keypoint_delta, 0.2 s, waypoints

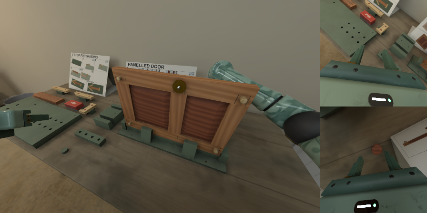R 230 349 429, -4 100 1, -87 -4 49, 62. L -442 255 278, -17 61 78, 98 1 21, 52. Base. Head 0 36. Camera 428, 0 59 81, 100 0 0

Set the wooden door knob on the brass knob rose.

R484496502514498507505503489 L500500500 B500500500
